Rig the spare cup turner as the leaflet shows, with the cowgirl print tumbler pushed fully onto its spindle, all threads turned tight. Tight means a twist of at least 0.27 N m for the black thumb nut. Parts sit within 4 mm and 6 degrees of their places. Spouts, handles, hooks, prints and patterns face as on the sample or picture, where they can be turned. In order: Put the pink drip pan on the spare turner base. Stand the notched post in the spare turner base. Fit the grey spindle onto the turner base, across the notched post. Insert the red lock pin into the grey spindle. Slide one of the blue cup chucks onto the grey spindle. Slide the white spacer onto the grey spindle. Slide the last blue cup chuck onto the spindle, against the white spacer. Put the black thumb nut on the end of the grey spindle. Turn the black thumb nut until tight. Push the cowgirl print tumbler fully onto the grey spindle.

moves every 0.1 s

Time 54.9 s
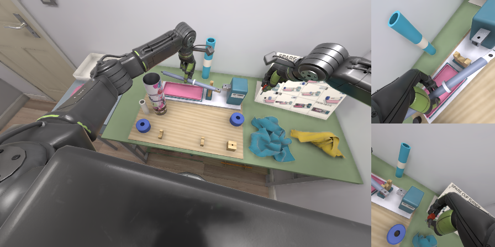C562 R576602344496600502527500596008t515536624i523559625m506560624r490543556l478541551e622551259 L500625381479591465466460415014t515469624i524440625m506440625r490457556l478458551e443573326 E514562

L499495510499483500500
L500497507499487500500
L500498504500493500500
hold
hold
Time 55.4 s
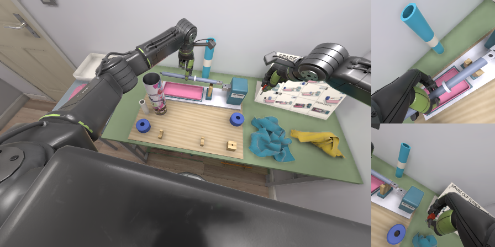C562 R576602344495600502527500596008t515536624i523559625m506560624r490543556l478541551e622551259 L500624384487591461483459410014t515469624i524440625m506440625r490457556l478458551e448572327 E514562

hold
L498504499499500498500
L499509500499499497500
L499513501499499497500
L500513500
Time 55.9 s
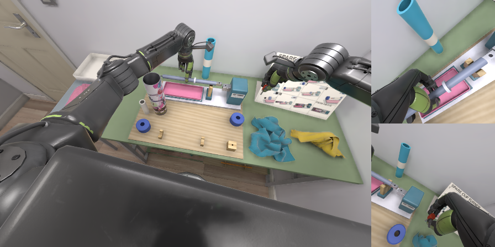C562 R576602344496600502527500596008t515536624i523559625m506560624r490543556l478541551e622551259 L500629385490591459483458411014t515469624i524440625m506440625r490457556l478458551e448573326 E514562

L501512499
L501510498
L501505498
hold
L499498499
hold
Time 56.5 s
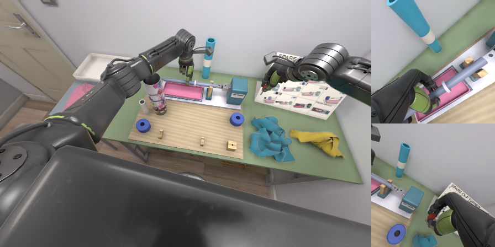C562 R576602344495600502527500596008t515536624i523559625m506560624r490543556l478541551e622551259 L501633385490591459483458411014t515469624i524440625m506440625r490457556l478458551e450575325 E514562

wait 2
L499499499
L500499499
L501499498
L503498498
L504498498
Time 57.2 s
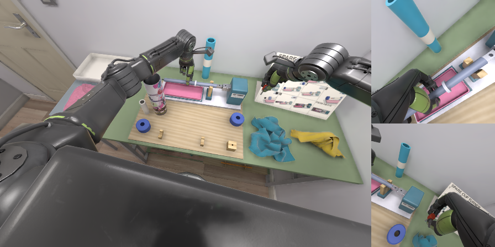C562 R576602344496600502527500596008t515536624i523559625m506560624r490543556l478541551e622551259 L502633385490591459483458411014t515469624i524440625m506440626r490457556l478458551e450575325 E514562

L504498498
L503498498
L503498498
hold
hold
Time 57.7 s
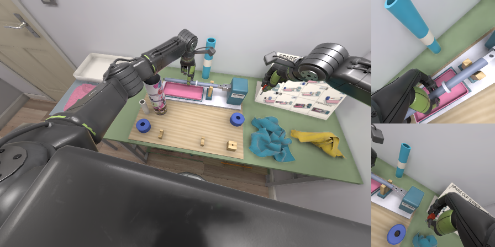C562 R577602344496600502527500596008t515536624i523559625m506560624r490543556l478541551e623551259 L503633385490591459483458411014t514469624i524440625m506440625r490457556l478458551e452575325 E514562

L502499499499500500500
L501499499497500501500
L501500499495500501500
L501500498496500500500
L501499496501500499500
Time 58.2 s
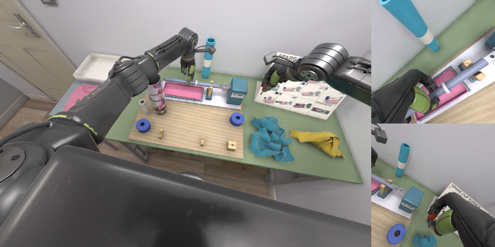C562 R576602344496600502527500596008t515536624i523559625m506560624r490543556l478541551e622551259 L503633385489589455484454413014t514470624i524441625m506441625r490457556l478458551e456573326 E514562

L501498496506500498500
L499497496509500498500e479506500
L498497497508500498500
L498498499503500499500
L499500499498501500500
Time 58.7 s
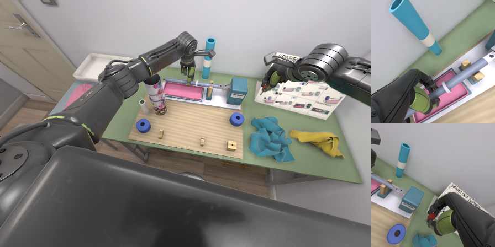C562 R576602344496600502527500596008t515536624i523559625m506560624r490543556l478541551e623551259 L503633385491593464483463409014t515470624i524441625m506440625r490457556l478458551e448576325 E514562

L500499500496501501500
L501499500496500501500
hold
L499498499499500500500
L499498498
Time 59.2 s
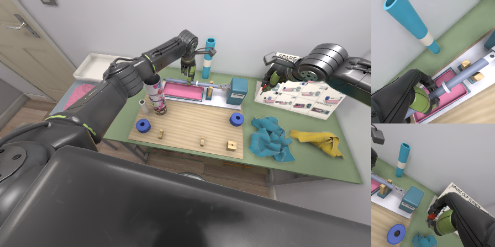C562 R576602344495600502527500596008t515536624i523559625m506560624r490543556l478541551e622551259 L503633385490591460483458411014t515470624i524441625m506440625r490457556l478458551e452575325 E514562

hold
hold
L502499498
L506499498
L509498497
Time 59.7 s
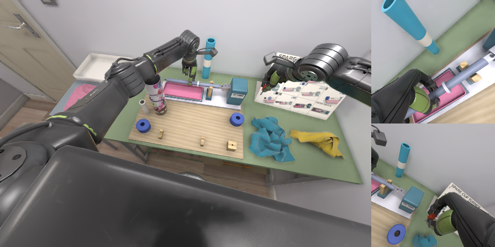C562 R576602344496600502527500596008t515536624i523559625m506560624r490543556l478541551e623551259 L506634384490591460483458411014t515470624i524441625m506440625r490457556l478458551e453575325 E514562

L509498497
L508498497500499500500
L507498497
L504498498
hold
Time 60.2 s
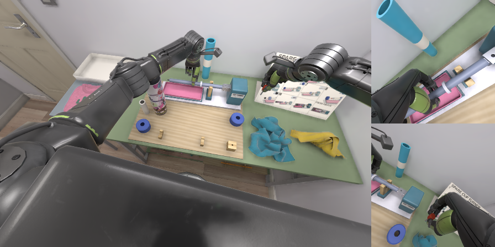C562 R576602344495600502527500596008t515536624i523559625m506560624r490543556l478541551e622551259 L509634383490591459484458411014t514470624i524441625m506440625r490457556l478458551e457574325 E514562

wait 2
L500499498t502483495i499508498m500508497
L499499499t501494498i499503499m500503499
L499498499t500501500i500499500m500499500
Lt500503500i500497500m500497500
Lt500505500i500495500m500495500
L498496499t501509500i500489499m500488499r500502504l500502504
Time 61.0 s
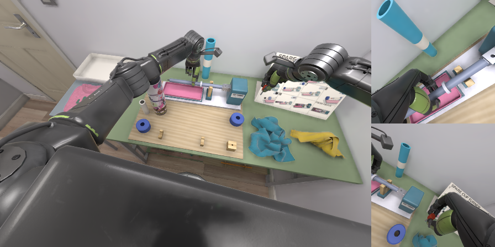C562 R576602344495600502527500596008t515536624i523559625m506560624r490543556l478541551e622551259 L509633384490591459484458411020t514473624i524438626m506437626r490457556l478458551e457574325 E514562

L498483500t501506500i500491500m500491500l500501503
L498470501t501502500i500494500r500502507l501502506
L499471501t500499500m500499500l500500503
L499482499r500500503l500500503
L499491499r500500502l500500502
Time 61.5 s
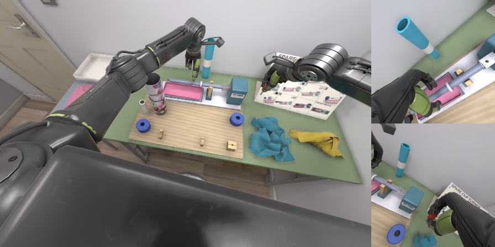C562 R576602344495600502527500596008t515536624i523559625m506560624r490543556l478541551e622551259 L509623384490591460484459410034t515478624i524429625m506429625r490459563l478460557e456570327 E514562

Ri499493497m500494498 Lr500500502
L498499499r500500502
Lr500500502l501500501
hold
Rt501513496 Lr500501501
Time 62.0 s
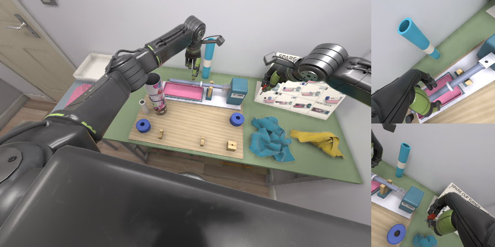C562 R576602344495600502527500596008t515536624i524558625m506560625r490543556l478541551e622551259 L509622384490591459484458411034t515478624i524429625m506429625r490459566l479460559e456570327 E514562

R496498502500499500500 Ll500501501
R492497506499498499500m500493497
R485499513498496498500
R477503522498494498500
R471507528500493499500
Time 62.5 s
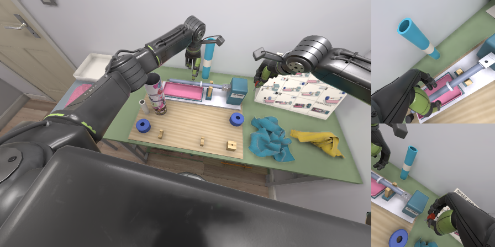C562 R569603351497600499520502598008t515536624i524559625m506560625r490543556l478541551e618551267 L509622384490591459484458411034t515478624i524429625m506429625r490460566l478461560e456570327 E514562

R468510531502493500500t501511496m500494498
R468513531503493501500
R468516531505494502500e475510526
R471519529505496502500
R474521526503498501500
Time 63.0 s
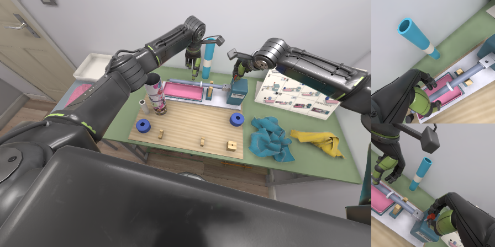C562 R553612368495600504509497600008t516536624i524558624m506559625r490543556l478541551e605556281 L509622384490591459484458411034t515478624i524429625m506429625r490460566l478461560e456570327 E514562

R480521520502499500500
R489517511
R495512504
hold
hold
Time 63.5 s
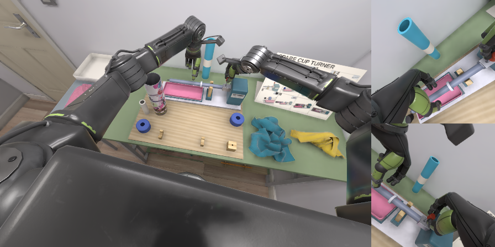C562 R548619373495600505509496600008t516536624i524558624m506559625r490543556l478541551e598562286 L509622384490591459484458411034t515478624i524429625m506429625r490460566l478461560e456570326 E514562

hold
hold
R500499499499500500500
R500499499499500501500
R499499500
R499501499
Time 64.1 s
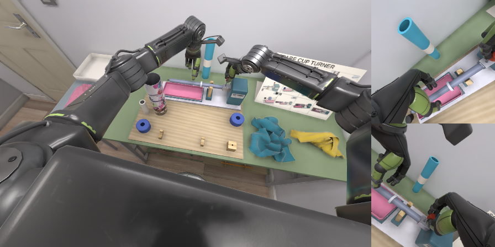C562 R548619373494600504509496600008t516536624i524558624m506559625r490543556l478541551e598562286 L509622384490591459484458411034t515478624i524429625m506429625r490460566l478461560e456570326 E514562

R499502499
R500503499
R500504499
R499504498
hold
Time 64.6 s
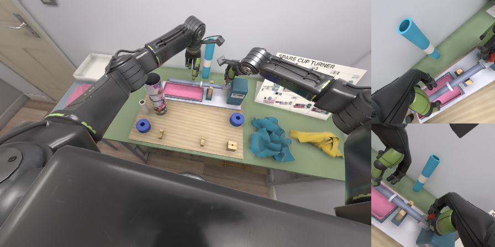C562 R548621373494600504509497600008t516536624i524558624m506559625r490543556l478541551e598563286 L509622384490591459484458411034t515478624i524429625m506429625r490460566l478461560e456570326 E514562

hold
hold
Rt502512496i499494498m500493497
R500499499
R500502499
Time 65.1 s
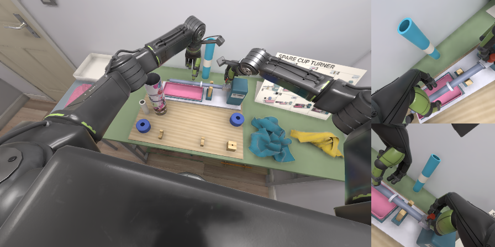C562 R548621373494600504509496600008t516536624i524558625m506559625r490543556l478541551e598563286 L509622384490591459484458411034t515478624i524429625m506429625r490460566l478461560e456570326 E514562

R500507499
R499509499
R499510499
R499509498
R500508498
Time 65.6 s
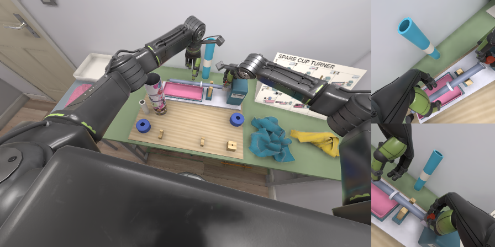C562 R548626373494600504509496600008t517536624i524559625m506559625r490543556l478541551e597566286 L509622384490591459484458411034t515478624i524429625m506429625r490460566l478461560e456570326 E514562

R500504499
hold
Rt500512496m500494497
hold
Rt500509497i499496499m500496498
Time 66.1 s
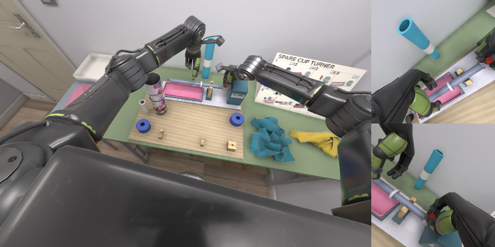C562 R548628373494600504509496600008t517535624i524558625m506559624r490543556l478541551e597566286 L509622384490591459484458411034t515478624i524429625m506429625r490460566l478461560e456570327 E514562

Rt500503499i499499499m500498499
Rt500499500i500501500m500501500
R500498499t500497500i500503500m500503500
Rt500495500i500505500m500505500
Rt499491500i500509500m500509500r500498504l500499504
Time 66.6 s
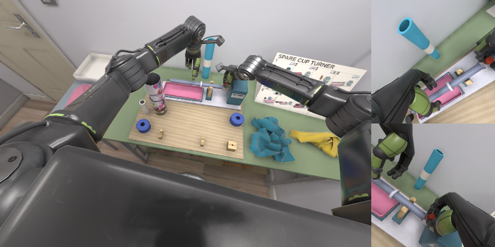C562 R548628373494600504509497600013t517533624i524561625m506561624r490543556l478541551e597566286 L509622384490591459484458411034t515478624i524429625m506429625r490460566l478461560e456570327 E514562

R500495499m500507501r500499504l500499503
R500481498i500504501r500498507l501498506e503488501
R501469497l500499503
R501476497r500500504
Rr500500502l500500502
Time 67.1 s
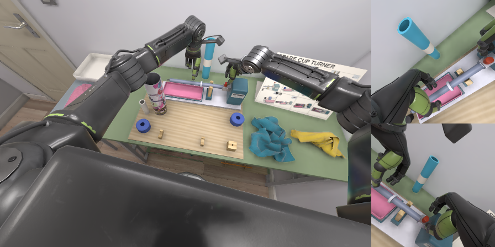C562 R549619372494600504509496600029t516525624i524569626m506569625r490541563l478539556e599561286 L509622384490591459484458411034t515478624i524429625m506429625r490460566l478461560e456570327 E514562

Rt499500501r500500502
Rr500500502
Rr500500502l501500502
R499498499
hold
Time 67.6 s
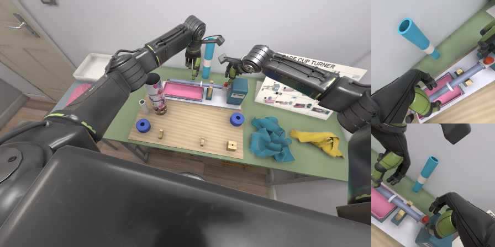C562 R549619372494600504509497600029t515525625i524568626m506569625r490541566l479539559e599561286 L509622384490591459484458411034t515478624i524429625m506429625r490460566l478461560e456570327 E514562

R499497499
hold
hold
hold
R496500500501498505500 Lt500512500i500488500m500488500
R493501501502497510500 Lt500523500i500477500m500477500
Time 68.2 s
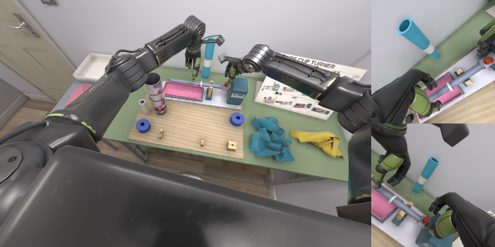C562 R548618373491599504508496600029t515525625i524568626m506569625r490541566l479539559e599561286 L509622384490591459484458411037t515479624i524427625m506427625r490460566l478461560e456570327 E514562

R493501502503497514500
R493500502505497516500 L500497498
R494498503506497517500 L502491496500499500500
R497496503507498517500 L504484493501498498500
R501493503508500517500 L509481486503496493500e485501502
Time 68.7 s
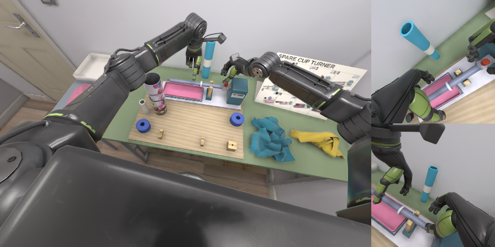C562 R543618375462592512504489599029t515525625i524568626m506569625r490541566l479539559e603568280 L510619383492591460485459410079t515501624i524406625m506406625r490460566l478461560e454569327 E514562

R504492503508501516500 L514482478504494489500e478507500
R507490504509502515500 L518487472505493486500e477514497
R511490504510503515500 L521492470505492485500
R515489503510504515500 L523498469505493485500
R519488501510506514500 L524503469506494484500
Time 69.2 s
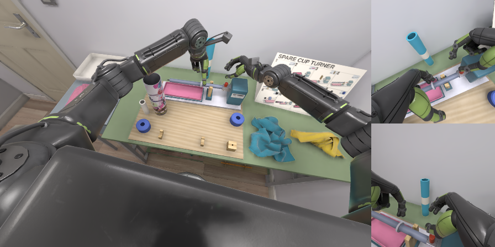C562 R548613378439574528513475596029t515525625i524568626m506569625r490541566l479539559e608574273 L522614370519593470488472405080t515501624i524406625m506406625r490460566l479461560e442577325 E514562

R523487499509507513500 L523507470506494484500
R526486496509508513500 L523510470505495484500
R530484491508510513500 L523513470505496483500
R533485484506511512500 L523516471505496483500
R536486477501512509500 L524519472505497483500
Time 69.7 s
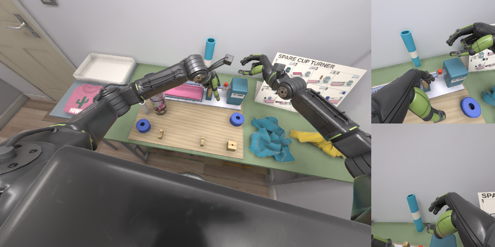C562 R563604376430553549536467587029t515525625i524568626m506569625r490541566l479539559e612585259 L536620355549585482490485402080t515501624i524406625m506406625r490460566l479461560e437593316 E514562

R536488473496513506500 L524522472505498483500e498531476
R535493474493514504500e505514469 L523525473505499483500
R532497477492514503500e505507475 L522526476505499482500
R524499483493511501500 L522528480504499483500
R515501489495508500500 L520528483503499484500
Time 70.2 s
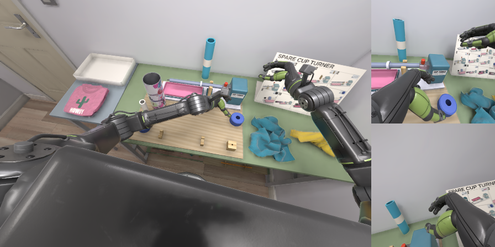C562 R582602365440554559559480578029t515525625i524568626m506569625r490541566l479539559e615592244 L550633342574567490489497401080t515501624i524406625m506406625r490460566l479461560e438610301 E514562

R507500495 L515523488502500488500
L509516493502500492500
R499499500500500500500 L504507497
L501502498
hold
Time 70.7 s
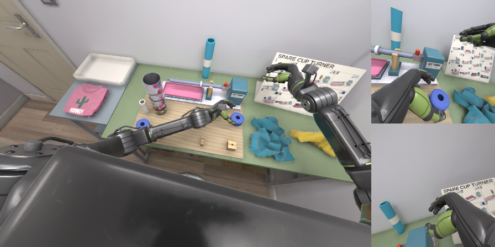C562 R584602364442555560562482576029t515525625i524568626m506569625r490541566l479539559e615592242 L555641339582557492489501401080t515501624i524406625m506406625r490460566l479461560e441617292 E514562

R498498499
hold
hold
L499498500
L499498501500500499500
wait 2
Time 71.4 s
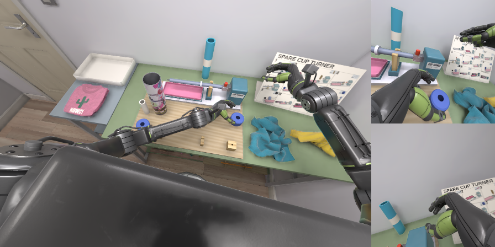C562 R584602364442555560562482576029t515525625i524568626m506569625r490541566l479539559e615592242 L555641339582557492489501401080t515501624i524406625m506406625r490460566l479461560e441617292 E514562

hold
L503505499
L509511499
L514517498
L515519498
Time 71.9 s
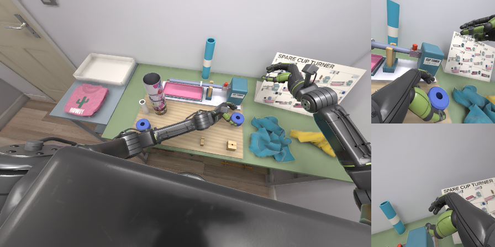C562 R584602364442555560562482576029t515525625i524568626m506569625r490541566l479539559e615592242 L560647339582557491489501401080t515501624i524406625m506406625r490460566l479461560e445618290 E514562

L513518497
L510513498e514501497
L505507499
hold
L499499499
hold
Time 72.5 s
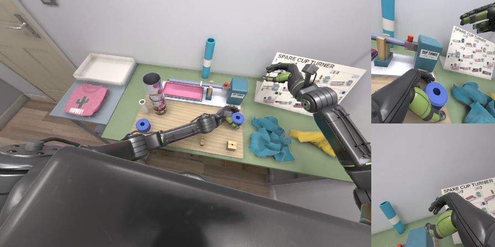C562 R584602364442555560562482576029t515525625i524568626m506569625r490541566l479539559e615592242 L564652338582557492489501401080t515501624i524406625m506406625r490460566l479461560e451619288 E514562

Lt500494500i500505500m500505500
hold
Lt500494500i500505500m500505500
Lt500495500i500505500m500505500
Lt500495500i500505500m500505500
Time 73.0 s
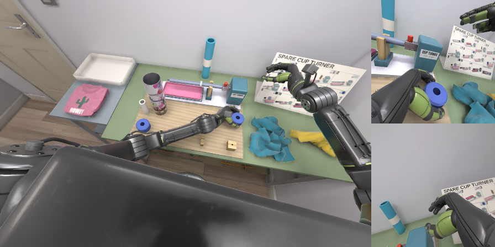C562 R584602364442555560562482576029t515525625i524568626m506569625r490541566l479539559e615592242 L564652338582557492489501401066t515494624i524413625m506413625r490460566l479461560e451619288 E514562

Lt500495500i500505500m500505500
Lt500501500i500505500m500501500
Lt500491500m500504499r500500499l500500499
Lt501480499i499508500m500509499r500500497l501500497
Lt502470496i499511499m500512498
L499497499t502472496i499512499r500500497l501499497
L499490500500500501500t502472496i499514499m500514498r500500497l501499497
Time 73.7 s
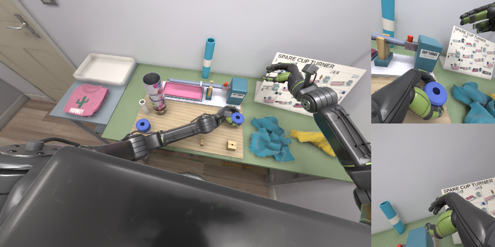C562 R584602364442555560562482576029t515525625i524568626m506569625r490541566l479539559e615592242 L564652338582557492489501401060t515490624i524415625m506415625r490460563l479461557e451619288 E514562

L498480501500500502500t502473496r500500497
L492469504501501507500r500500497l500500498
L484462508501502513500r500500497l500500498
L475461511501503516500e484473539
L469465514501503518500r500499498l500499498e483469538
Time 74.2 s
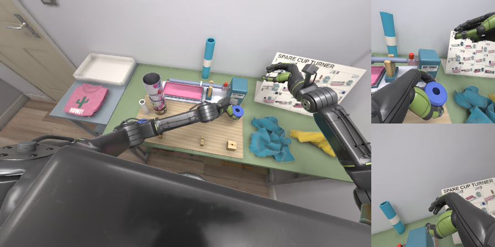C562 R584602364442555560562482576029t515525625i524568626m506569625r490541566l479539559e615592242 L557637341571569491487500401060t515490624i524416625m507415625r490460559l479460553e446611300 E514562

L464470516501503519500e483469534
L463472517501503518500e484469530
L461476518501503518500r499499499l500499499e484470526
L460478519501503519500e485470522
L458481520502503519500e486471519
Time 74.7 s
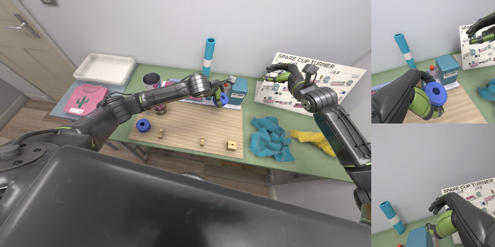C562 R584602363442555560562482576029t515525625i524568626m506569625r490541566l479539559e615592242 L537624351543590490483497401060t515490624i524416625m507415625r490459557l478459551e437595315 E514562

L458483520502503518500r500499499e486473516
L457486520501502518500e486475513
L457487520502502518500e487476511
L457489520502502518500e488477509
L456491521502502519500
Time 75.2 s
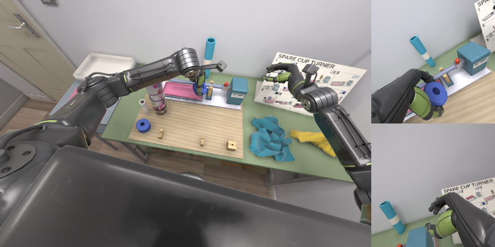C562 R584602363442555560562482576029t515525625i524568626m506569625r490541566l479539559e615592242 L515618361514599492480495402060t515490624i524416625m507415625r490458556l478459551e429582321 E514562

L455493522502502519500
L455496521502502518500
L454498522503502518500
L455501522503502518500
L456504522503501518500
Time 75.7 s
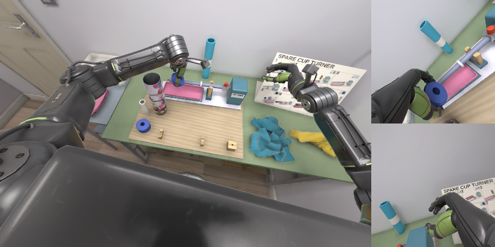C562 R584602363442555560562481576029t515525625i524568626m506569625r490541566l479539559e615592242 L488617374476597497479492403060t515490624i524416625m507415625r490458556l478459551e423574323 E514562

L457507522503501519500e493490501
L461512522503501519500
L465517522503501517500
L474525521503501513500
L485530519502500509500
